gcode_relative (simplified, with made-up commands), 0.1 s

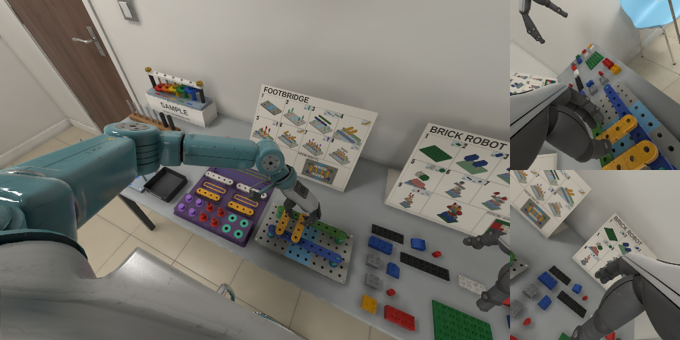R 383 -294 253, 0 0 -100, 100 0 0, 96, tips 15 -12 123, 21 106 124, 4 106 125. L 415 41 124, 0 -2 -100, -5 100 -2, 27, tips 15 -25 124, 24 -68 125, 7 -67 125. Base. Camera 110 33 670, 58 28 -77, 43 -90 0

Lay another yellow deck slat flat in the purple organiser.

T2 G91 G1 X0.0 Y-1.7 Z-6.2 A-0.1 B-0.1 C-0.3 S27.0
